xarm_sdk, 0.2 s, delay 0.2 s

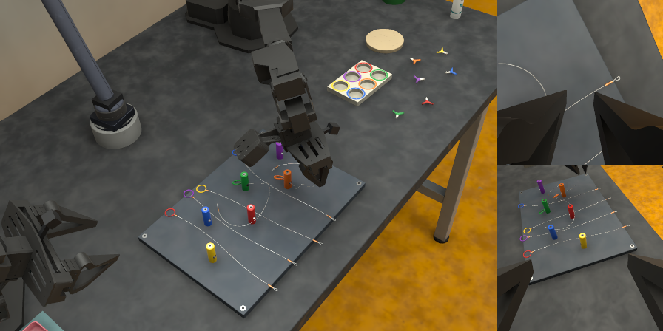R 306 -329 193, 30 76 -58, 91 -40 -6, 66. L 462 18 63, 23 4 -97, 74 -66 15, 19. Camera 759 -598 819, -40 56 -72, 85 52 -7
right.set_servo_cartesian([306.2, -329.2, 192.8, -173.9, -54.1, 61.2])
right.set_gripper_position(850)
left.set_servo_cartesian([462.1, 18.3, 63.2, 171.2, -10.6, 49.9])
left.set_gripper_position(245)

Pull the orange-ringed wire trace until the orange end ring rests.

right.set_servo_cartesian([306.1, -329.2, 192.8, -174.1, -54.2, 61.2])
left.set_servo_cartesian([454.1, 26.1, 62.5, 173.7, -7.2, 64.5])
left.set_gripper_position(242)
